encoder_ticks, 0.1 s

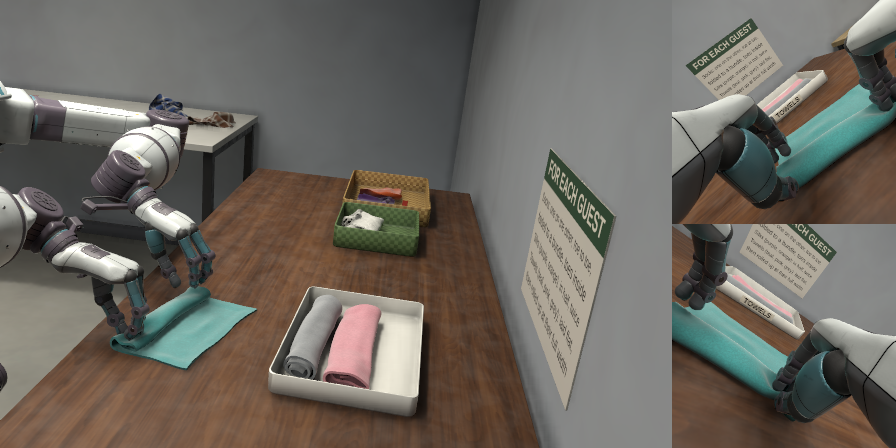R joints 130 50 -110 139 24 -90 104, 649 -136 833, 32 -7 -95, 94 -12 32, 1, tips 19 43 153, 31 64 155, 6 65 154. L joints 112 48 -86 133 26 -73 75, 681 43 852, 32 -7 -95, -91 28 -32, 32, tips 21 -32 153, 30 -84 154, 6 -84 155. Torso joints 292. Base. Camera 1093 -1069 1402, -10 94 -33, 99 14 9
3527,2615,796,3629,2325,1024,3229,1,19,43,153,31,64,155,6,65,154,3327,2599,1064,3562,2339,1213,2899,32,21,-32,153,30,-84,154,6,-84,155,292,0,0,2048

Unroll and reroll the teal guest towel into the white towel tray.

3526,2615,795,3629,2324,1025,3230,0,23,59,149,29,52,151,7,61,153,3332,2604,1057,3574,2338,1208,2906,32,21,-31,153,30,-84,154,6,-84,155,293,0,0,2048
